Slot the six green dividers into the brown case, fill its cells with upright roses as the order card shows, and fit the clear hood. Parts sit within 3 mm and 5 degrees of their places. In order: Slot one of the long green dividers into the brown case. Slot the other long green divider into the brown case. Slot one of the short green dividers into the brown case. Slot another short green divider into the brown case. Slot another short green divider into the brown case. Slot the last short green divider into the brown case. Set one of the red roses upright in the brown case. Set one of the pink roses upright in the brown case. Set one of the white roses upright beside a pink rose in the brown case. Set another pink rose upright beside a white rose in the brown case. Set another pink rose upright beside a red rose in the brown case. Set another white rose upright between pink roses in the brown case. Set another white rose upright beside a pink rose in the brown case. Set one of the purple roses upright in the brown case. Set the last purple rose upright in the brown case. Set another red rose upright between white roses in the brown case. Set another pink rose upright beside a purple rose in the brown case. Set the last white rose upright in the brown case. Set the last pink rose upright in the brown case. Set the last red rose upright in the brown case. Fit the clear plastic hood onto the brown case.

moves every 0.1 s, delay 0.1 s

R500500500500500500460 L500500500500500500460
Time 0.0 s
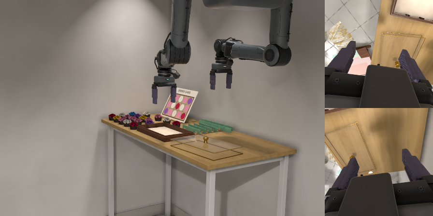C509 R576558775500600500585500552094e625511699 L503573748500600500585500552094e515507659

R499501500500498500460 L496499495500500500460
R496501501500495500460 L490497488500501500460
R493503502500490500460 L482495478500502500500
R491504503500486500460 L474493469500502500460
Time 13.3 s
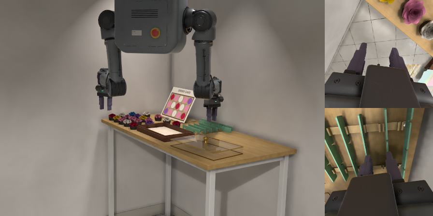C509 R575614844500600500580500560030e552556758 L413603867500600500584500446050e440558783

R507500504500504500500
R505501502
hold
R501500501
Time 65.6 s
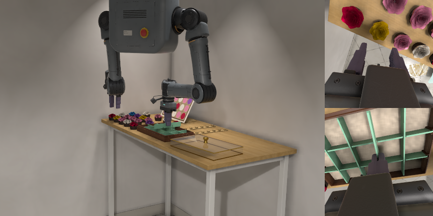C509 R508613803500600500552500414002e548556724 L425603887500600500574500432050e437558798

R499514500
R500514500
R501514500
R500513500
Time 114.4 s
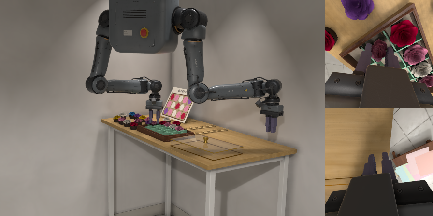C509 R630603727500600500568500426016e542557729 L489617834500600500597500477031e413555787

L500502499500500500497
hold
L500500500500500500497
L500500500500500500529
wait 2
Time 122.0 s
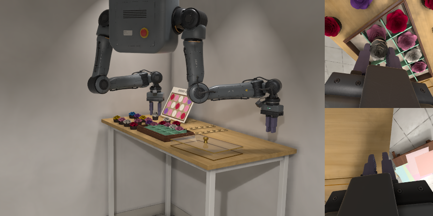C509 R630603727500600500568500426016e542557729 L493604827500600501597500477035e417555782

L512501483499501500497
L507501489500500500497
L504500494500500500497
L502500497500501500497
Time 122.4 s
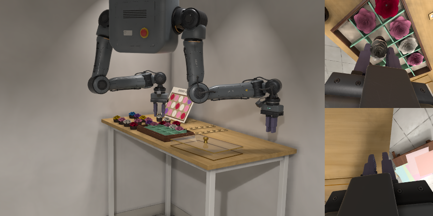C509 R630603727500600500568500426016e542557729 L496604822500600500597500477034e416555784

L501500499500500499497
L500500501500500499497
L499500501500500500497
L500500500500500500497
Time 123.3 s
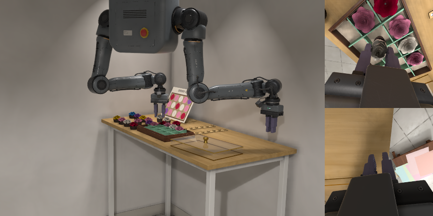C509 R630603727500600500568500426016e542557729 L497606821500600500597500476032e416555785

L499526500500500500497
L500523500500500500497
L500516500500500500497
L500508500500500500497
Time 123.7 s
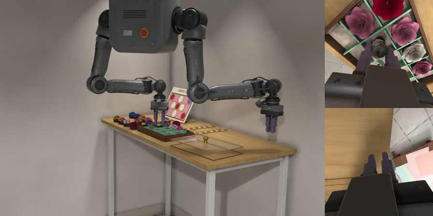C509 R630603727500600500568500426016e542557729 L497616821500600500597500476031e413556791

L500503500499500500497
L500501500499500500497
L500500499500500500497
L500500499500500500497
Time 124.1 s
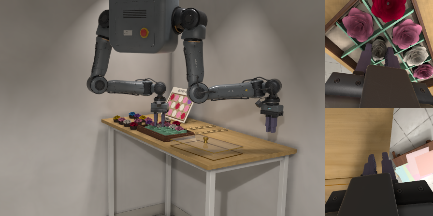C509 R630603727500600500568500426016e542557729 L497618821500600500597500476031e413556792

L500500500500500500529
hold
hold
hold
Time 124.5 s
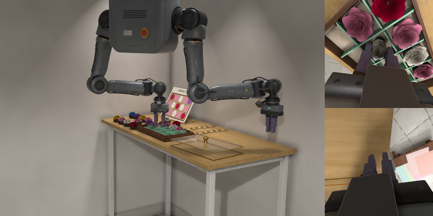C509 R630603727500600500568500426016e542557729 L497618821500600500597500476030e413556792

hold
hold
hold
hold
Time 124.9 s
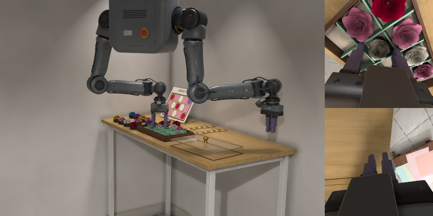C509 R630603727500600500568500426016e542557729 L497618821500600500597500476060e413556792

L500499500
L500490500
L501481503
L504482517
L507487533
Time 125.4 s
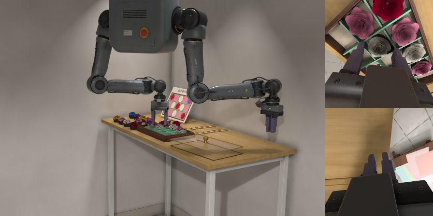C509 R630603727500600500568500426016e542557729 L497614821500600500597500476060e414556789

L509494546
L510499552
L510501554
L510501554
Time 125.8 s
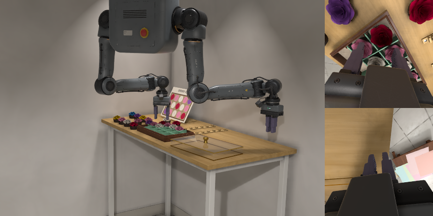C509 R630603727500600500568500426016e542557729 L500611840500600499597500476060e427557791

L510501553
L511501552
L509501548
L508501542
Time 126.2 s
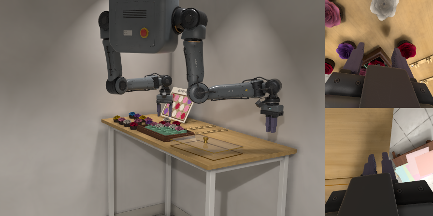C509 R630603727500600500568500426016e542557729 L505611863500600499597500476060e440558804

L506501531
L504500522
L502501513
L501501508
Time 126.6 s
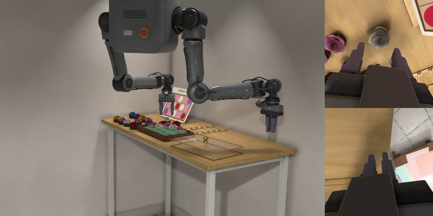C509 R630603727500600500568500426016e542557729 L507612879500600500597500476060e446555815

hold
hold
hold
L500500500
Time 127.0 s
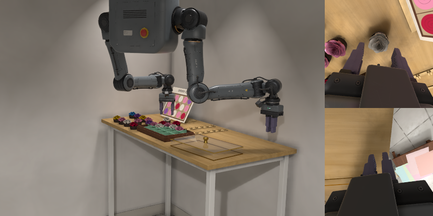C509 R630603727500600500568500426016e542557729 L508612880500600500597500476060e446555816

hold
L500505500500500500497
L500513500
L500518500
L500518501
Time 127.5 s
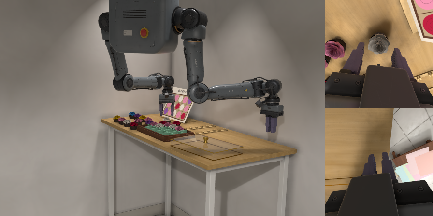C509 R630603727500600500568500426016e542557729 L508616880500600500597500476057e445555818

L500513500500500499497
L500505500
L500501500500500500497
hold
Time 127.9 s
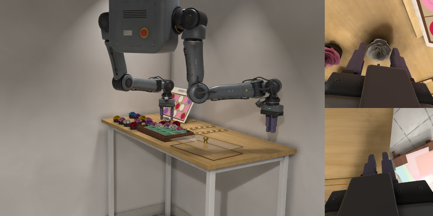C509 R630603727500600500568500426016e542557729 L508620880500600500597500476054e445555818

L500499500501500500497
hold
L500500500500500500497
L500495500
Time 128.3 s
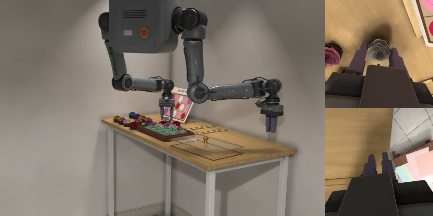C509 R630603727500600500568500426016e542557729 L508620881500600501597500477048e444555818

L500485500500500500497
L500474498500500500497
L501462495500500500497
L501464483500500500497e511501480
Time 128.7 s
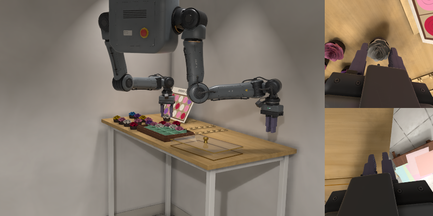C509 R630603727500600500568500426016e542557729 L507614880500600500597500476045e445555816

L502479465499500500497
L502493452499500501497
L502499447500500501497
L502501448500500500497
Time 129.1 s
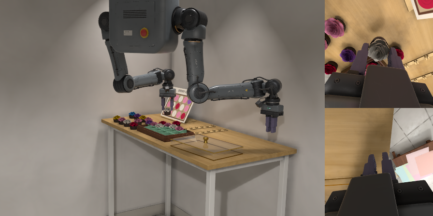C509 R630603727500600500568500426016e542557729 L509603867500600500597500476043e446557805

L502501448500500500497
L502501448499500500497
L502501448499500500497
L502502449500500500497
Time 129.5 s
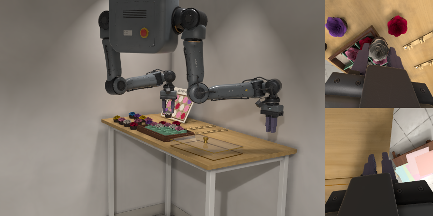C509 R630603727500600500568500426016e542557729 L510603843500600500597500476040e437558794

L502501449500500500497
L502501448499500500497
L503502448499500500497
L503501452500500500497
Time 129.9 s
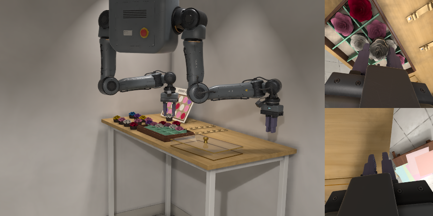C509 R630603727500600500568500426016e542557729 L511604820500600501597500477038e428557790

L502500458500500500497e494500499
L501501467499500500497e498500497
L502501475499500500497
L501500484499501500497
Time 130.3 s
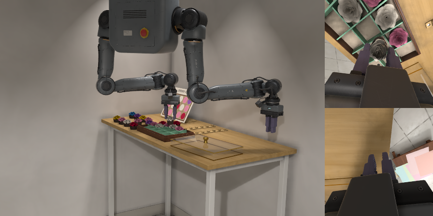C509 R630603727500600500568500426016e542558729 L512604801500600501597500477036e424557791

L500500491500500500497
L500500495500500500497
L500500499499500500497
L501500500499500500497
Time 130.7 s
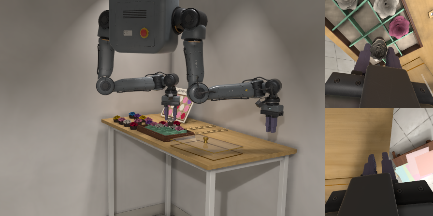C509 R630603727500600500568500426016e542558729 L512604796500600500597500476035e424557792

L501500500500500500497
L500500501500500500497
L499500501500500500497
L500500500500500500497
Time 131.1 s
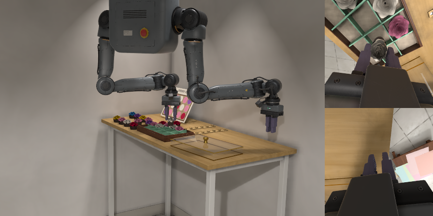C509 R630603727500600500568500426016e542558729 L512604796500600500597500476033e424557791

L500504499500500500497
L500512500500500500497
L499520500501500500497
L499526500501500500497
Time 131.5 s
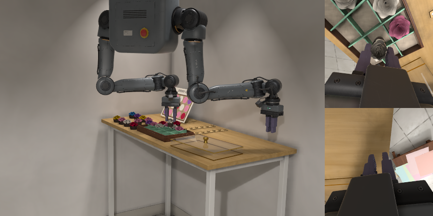C509 R630603727500600500568500426016e542558729 L512608796500600500597500476032e424558794

L500525500500500499497
L500520500499500499497
L500512500499500500497
L500504500500500500497
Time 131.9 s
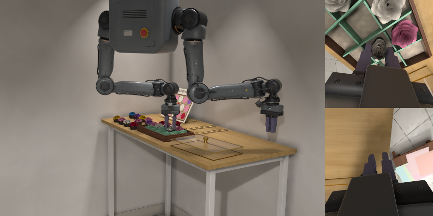C509 R630603727500600500568500426016e542558729 L512618796500600500597500476031e423558799

L500501499
L500501499500500500497
hold
L500501499500500500529
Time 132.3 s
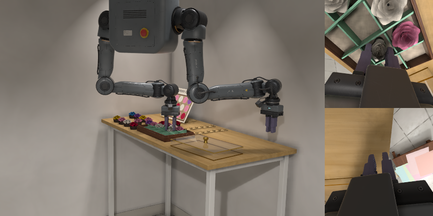C509 R630603727500600500568500426016e542558729 L512618796500600500597500476031e423558799

hold
hold
hold
hold
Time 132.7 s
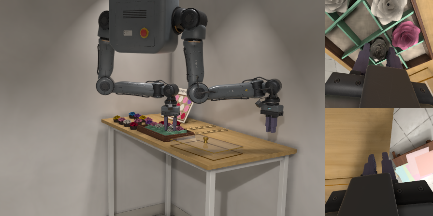C509 R630603727500600500568500426016e542558729 L512618796500600500597500476045e423558799

hold
hold
hold
L500494500
L500485500
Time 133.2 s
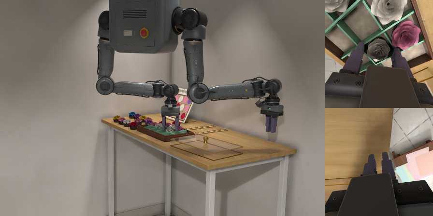C509 R630603727500600500568500426016e542558729 L512618796500600500597500476060e423558799

L497482507500499500500
L491484521500496500500
L485489534500493500500
L481496542500491500500
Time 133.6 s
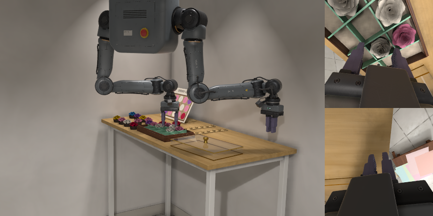C509 R631603726500600500568500426016e542558729 L510611800500600500598500479060e421557795

L480500546500491500500
L480501547500491500500
L479501547501491500500
L479500547501490500500e506499491
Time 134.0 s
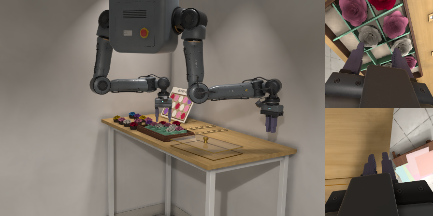C509 R630603727500600500568500426016e542558729 L501611820501600499600499493060e418556789

L479500547500490501500
L480501547500491501500
L480501548501491500500
L479500548501490500500
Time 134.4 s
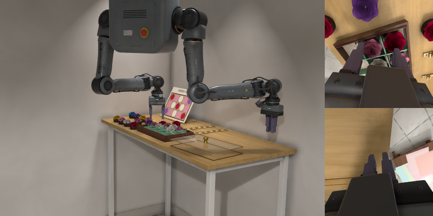C509 R631603727500600500568500426016e542557729 L491611841500600499600500507060e422556785

L479500547501490500500
L480501547501491500500
L480501547500491501500
L480500547500491501500
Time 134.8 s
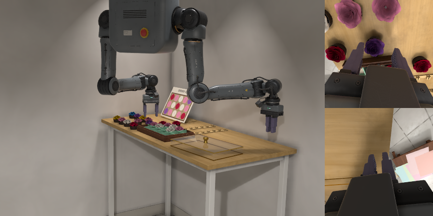C509 R630603727500600500568500426016e542557729 L482611862501600500597499522060e430557790

L479500548501490500500
L478500547501490500500
L479500547500491500500
L480500547500491500500
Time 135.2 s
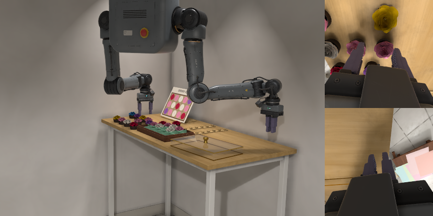C509 R630603727500600500568500426016e542557729 L472612883500600500593500537060e435558802

L481500544501491501500
L482500538501492501500
L486501530500494500500
L491501522500496500500
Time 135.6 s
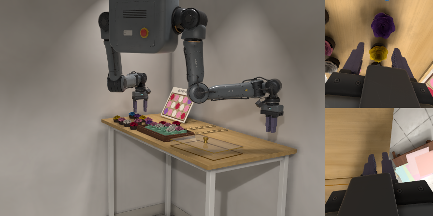C509 R630603727500600500568500426016e542557729 L463612902500600500587500549060e437556817

L494500514501497500500
L496500508501498500500
L498500504
hold
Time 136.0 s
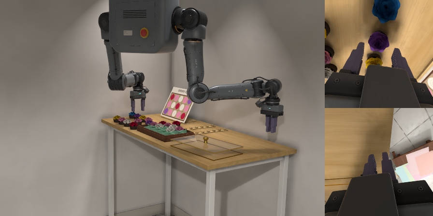C509 R630603727500600500568500426016e542557729 L460612909500600500585500553060e437555823

hold
hold
L499509500500500500497
L499518500
